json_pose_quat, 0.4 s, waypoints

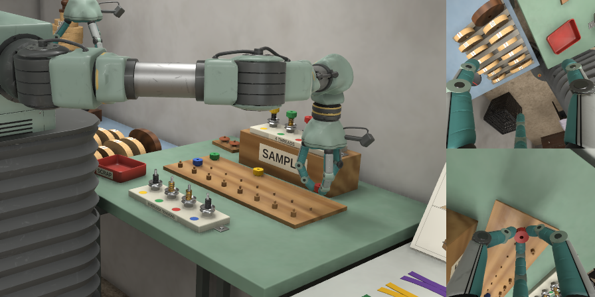R 567 -420 66, 0 0 -100, -100 7 0, 18, tips 0 -16 146, 16 9 146, -14 8 145. L 382 230 260, 0 0 -100, 0 -100 0, 142, tips 0 82 147, 71 -41 147, -71 -41 147. Base. Camera -494 -1268 559, 64 70 -30, 75 -66 4
{"right": {"position": [0.567, -0.420, 0.066], "rotation": [0.000, 0.682, -0.731, 0.001], "gripper": 0.018, "thumb": [0.000, -0.016, 0.146], "index": [0.016, 0.009, 0.146], "middle": [-0.014, 0.008, 0.145]}, "left": {"position": [0.382, 0.230, 0.260], "rotation": [0.001, -1.000, -0.001, 0.001], "gripper": 0.142, "thumb": [0.000, 0.082, 0.147], "index": [0.071, -0.041, 0.147], "middle": [-0.071, -0.041, 0.147]}, "base": [0.000, 0.000, 0.000]}

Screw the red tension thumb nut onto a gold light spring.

{"right": {"position": [0.511, -0.377, 0.095], "rotation": [-0.001, 0.949, -0.316, 0.002], "gripper": 0.004, "thumb": [0.000, -0.003, 0.139], "index": [-0.002, -0.001, 0.135], "middle": [0.004, -0.002, 0.135]}, "left": {"position": [0.382, 0.231, 0.260], "rotation": [0.000, -1.000, -0.001, 0.001]}}
